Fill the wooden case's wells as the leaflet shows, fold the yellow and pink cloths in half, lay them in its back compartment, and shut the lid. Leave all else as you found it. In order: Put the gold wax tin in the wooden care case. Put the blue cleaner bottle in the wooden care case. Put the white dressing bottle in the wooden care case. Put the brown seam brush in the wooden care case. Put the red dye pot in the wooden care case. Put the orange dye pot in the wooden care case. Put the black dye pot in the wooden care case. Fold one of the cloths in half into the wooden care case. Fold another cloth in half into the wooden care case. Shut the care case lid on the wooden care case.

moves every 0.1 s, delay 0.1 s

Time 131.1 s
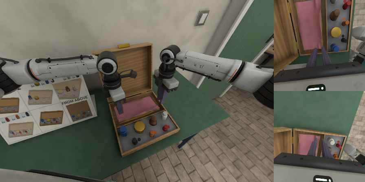C547 R537611336502600495537494407020e587542287 L480609319504600497546495411020e405543301 E508546

R549487498 L505468522504482499500
R550489498501500501500 L504472522505482499500e507483503
R550489499502500500500 L503473521505482499500
R550489498502500500500 L503474520504482499500
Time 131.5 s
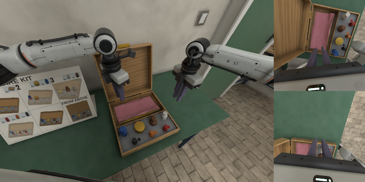C547 R559605335501600498537498407020e604538279 L482595329505600504568500427020e407536302 E508546

R545490498 L504474520504483499500
R536492499501500501500 L504474521505483500500
R520495500 L503474520505482500500
R507499500 L502474520504482499500
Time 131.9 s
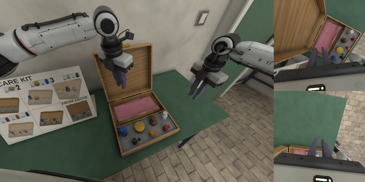C547 R577601334499600500537501407020e615537270 L483583338504599512585503448020e411530304 E508546

L502474520504483499500
L503475520505483499500
L503474520505482499500e513483501
L503473520505482499500e514482500
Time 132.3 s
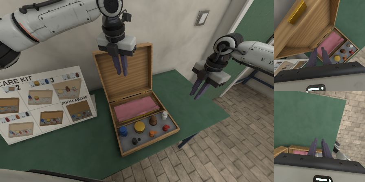C547 R577601334500600500537500407020e615537269 L485571347501598519596504473020e416524305 E508546

L503474520505483499500
L502474520505483499500
L502473520505482499500
L503472521505482499500
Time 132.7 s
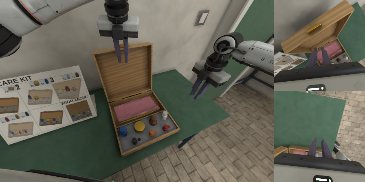C547 R577601334500600500537500407020e615537269 L486559356497597526600503501020e423517305 E508546

L503472521505483500500
L502472521505483500500
L502474519505484499500
L502477517504486499500
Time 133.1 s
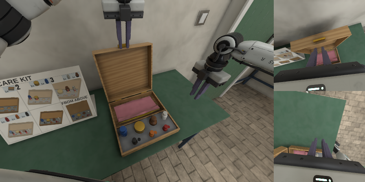C547 R577601334500600500537500407020e615537269 L487547365490595530596501528020e435510304 E508546

L501487510502492500500
hold
L500500501
hold
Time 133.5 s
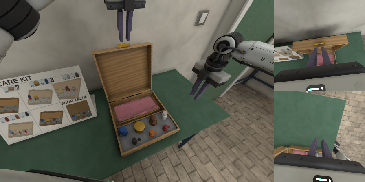C547 R577601334500600500537500407020e615537269 L487542368487594531593500538020e442507303 E508546

L500500500501500500540
L500500500501500500540
L500500500500500500540
L500500500500500500540
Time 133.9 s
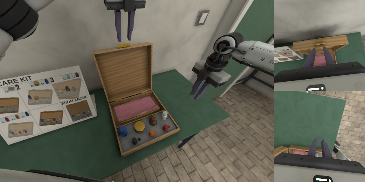C547 R577601334500600500537500407020e615537269 L487542368487594532593500538045e441507303 E508546

L500500499500500500529
L500500500
L500502501
L498509507
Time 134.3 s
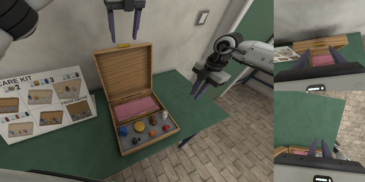C547 R577601334500600500537500407020e615537269 L487542368487594532593500538085e441507303 E508546

L496516513
L495519516e498507502
L495519515
R500500499 L497511509
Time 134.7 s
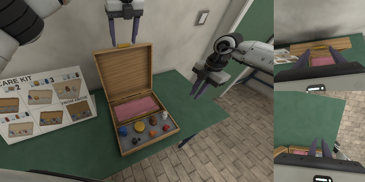C547 R577601334500600500537500407020e615537269 L486549374487594532593500538085e442510304 E508546

hold
L501500500501501500500
hold
hold
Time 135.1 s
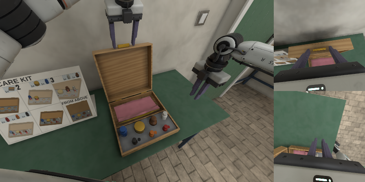C547 R577601334500600500537500407020e615537269 L485551375487594533593500537085e441511305 E508546

L499500501500500500469
hold
L500500500
hold
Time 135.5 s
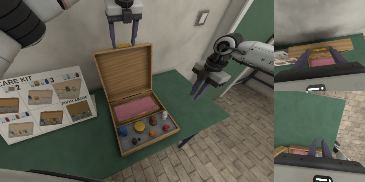C547 R577601334500600500537500407020e615537269 L485551376487594533593500537085e441511305 E508546

hold
hold
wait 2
L501499497499500499500
L507497483497500499500
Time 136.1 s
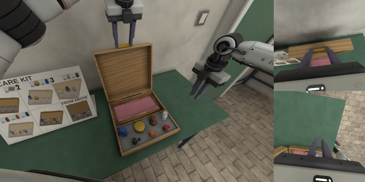C547 R577601334500600500537500407020e615537269 L485551375487594533593500537060e441511305 E508546

L513496467496500498500
L518498455494500497500e490496498
L521501448492500496500e490489495
L522507446491500497500e492485493
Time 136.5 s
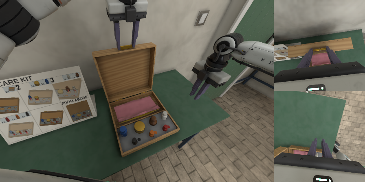C547 R577601334500600500537500407020e615537269 L490549363489595529593500537060e438509305 E508546

L522512446492500497500e492491495
L521517447492500497500e495499499
L521520449492500497500e497497498
L520523450492500498500e500497498
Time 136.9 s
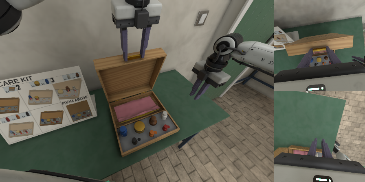C547 R577601334500600500537500407020e615537269 L500551340493598520593499537060e436505303 E508546

L520526451493500498500e502503501
L519530454494500498500e503508504
L518533456495500498500
L517537459495500498500
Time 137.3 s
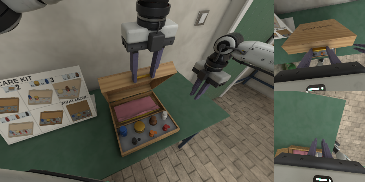C547 R577601334500600500537500407020e615537269 L508561318496599511593500537060e437504302 E508546

L516540461495500498500
L514543465496500498500
L513546469497500498500
L511549473497500499500
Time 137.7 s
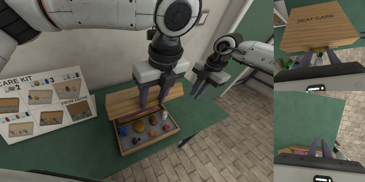C547 R577601334500600500537500407020e615537269 L515577300498600506593500537060e442510305 E508546

L509551477497500498500
L508553481
L506554485498500499500
L504551491
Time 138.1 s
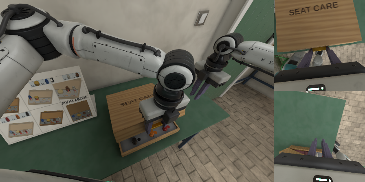C547 R577601334500600500537500407020e615537269 L520599288500600502593500537060e449521308 E508546

L503546495
L501538498
L500530501
L500517502
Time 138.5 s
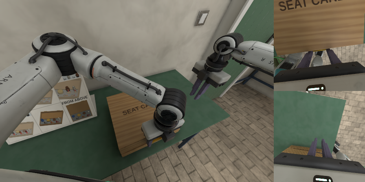C547 R577601334500600500537500407020e615537269 L522619284500600501593500537060e454532309 E508546

L499506503
hold
hold
R500500501500500500540 L499501503500500500525
R500500501500500500540
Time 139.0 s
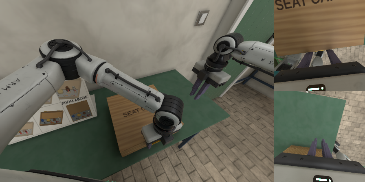C547 R577601334500600500537500407020e615537269 L522623283500600500593500537060e454534309 E508546

R499500500500500500540
R499500500500500500540
R500500500500500500531
hold
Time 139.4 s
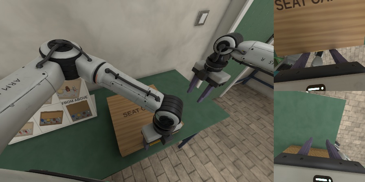C547 R577601334500600500537500407061e615537269 L522623284500600500593500537085e454535309 E508546

hold
hold
L500493502
L500481500
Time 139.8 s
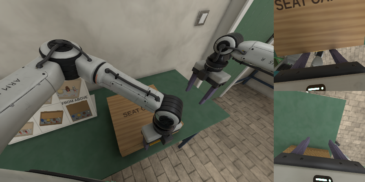C547 R577601334500600500537500407085e615537269 L522623283500600500593500537085e454535309 E508546

L501469498
L502461495
L503457494e501473496
L503456493e502474495
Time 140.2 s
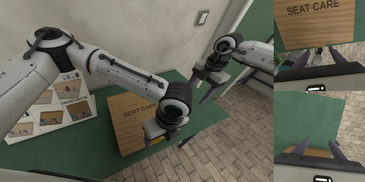C547 R577601334500600500537500407085e615537269 L523608282500600500593500537085e453528308 E508546

L504456491e502477495
L504457489
L504461489
L503467491
